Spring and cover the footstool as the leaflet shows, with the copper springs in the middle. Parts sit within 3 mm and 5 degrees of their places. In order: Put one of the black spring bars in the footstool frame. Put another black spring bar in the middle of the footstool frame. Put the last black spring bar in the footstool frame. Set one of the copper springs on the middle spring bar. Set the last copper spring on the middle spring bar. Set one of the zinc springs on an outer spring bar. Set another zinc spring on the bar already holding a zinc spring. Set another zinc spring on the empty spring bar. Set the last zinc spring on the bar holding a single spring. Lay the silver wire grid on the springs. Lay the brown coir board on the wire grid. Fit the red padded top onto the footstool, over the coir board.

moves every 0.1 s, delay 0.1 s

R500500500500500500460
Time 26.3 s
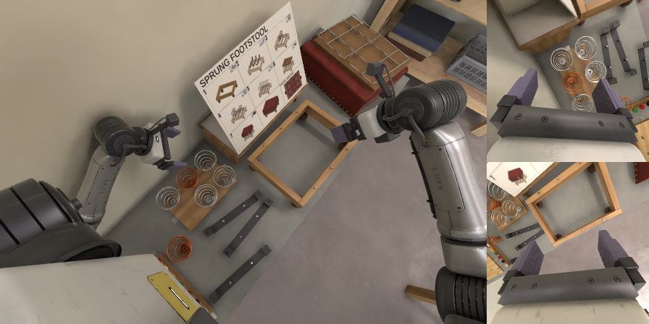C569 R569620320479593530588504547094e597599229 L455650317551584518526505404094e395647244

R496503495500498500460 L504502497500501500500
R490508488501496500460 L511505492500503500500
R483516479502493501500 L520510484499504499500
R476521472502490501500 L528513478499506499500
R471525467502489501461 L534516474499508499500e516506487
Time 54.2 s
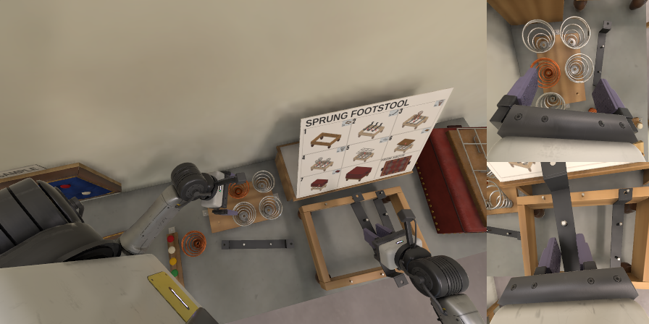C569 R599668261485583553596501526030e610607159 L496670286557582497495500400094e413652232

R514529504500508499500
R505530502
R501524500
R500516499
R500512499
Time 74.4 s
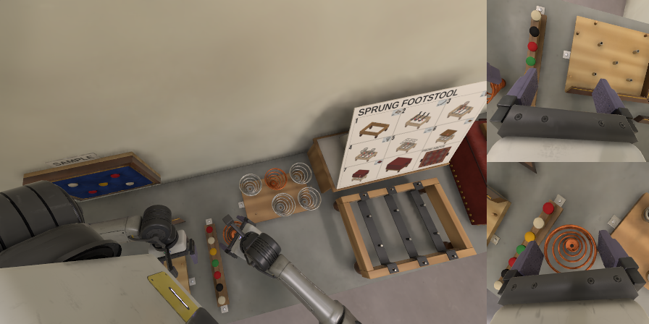C569 R494698261450581530552500585094e574645191 L454684238514582445403500475094e370628246

R500500500500500500460
R500500500500500500460
R500500500500500500460
hold
hold
R500500500500500500460
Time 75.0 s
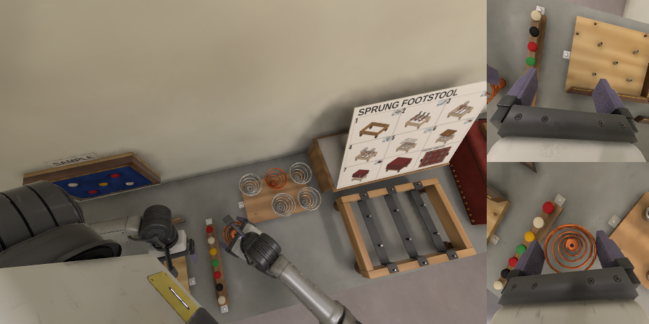C569 R494698261451581530552500585084e574645190 L454684238514582445403500475094e370628246

R500500500500500500490
R500500500500500500490
R500500500500500500490
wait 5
R500489500
R501477500
R505464500500501500500
R511456500500502500500
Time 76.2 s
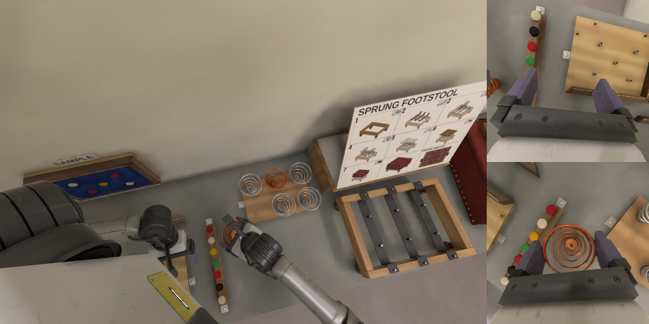C569 R495689261451581531553500585083e577644190 L454684238514582445403500475094e370628246

R526459500500505500500
R540469500500508500500
R549479499500510500500e530479479
R553486499500512500500e529478476
R555490499500512500500
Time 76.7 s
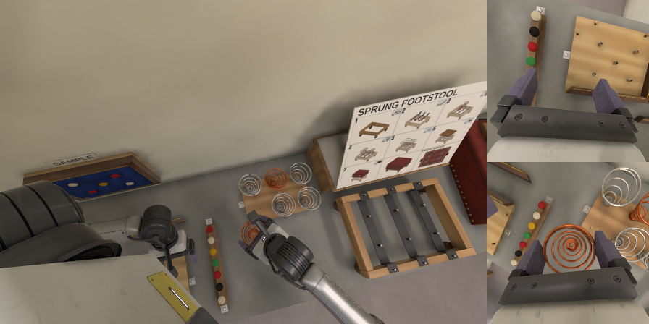C569 R516673260456582538566500576083e591634182 L454684238514582445403500475094e370628246

R555491499500512500500
R554490499500512500500
R554490500500511500500
R554490500500511500500
R555490499500512499500
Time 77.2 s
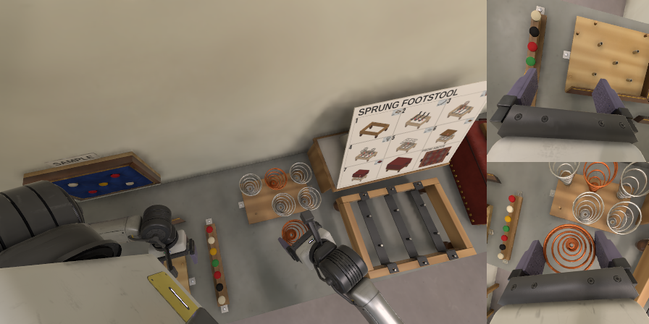C569 R546668260465582546580500560083e602622168 L454684238514582445403500475094e370628246

R554490498500512499500e515474480
R555490499500511500500
R556490499500511500500
R555490499500512500500
R554490498500512500500
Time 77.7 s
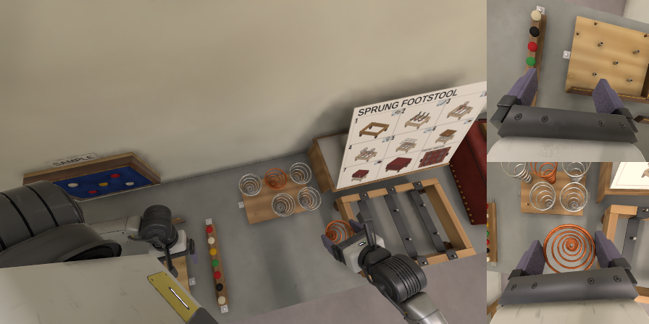C569 R576663259476582553591500540083e608609158 L454684238514582445403500475094e370628246

R554490499500512499500
R556489499500512499500
R555490499500512500500
R555490498500511500500
R555490498500511500500
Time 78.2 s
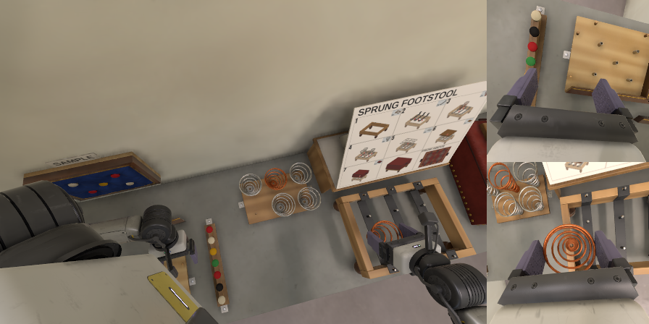C569 R606657259488582556598500520083e611601153 L454684238514582445403500475094e370628246

R555489498500512499500
R555490498500512499500e505490502
R555495498500512500500
R552502498500511500500
R535516499500508500500
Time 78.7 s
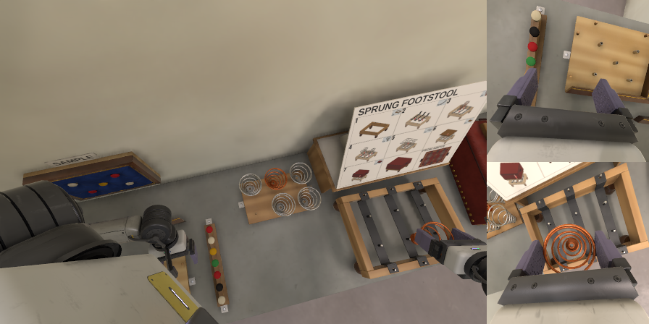C569 R635654258501582558600500498083e613597155 L454684238514582445403500475094e370628246

R518529500
R505531500500501499500
R500525500
R500518500
R500513500
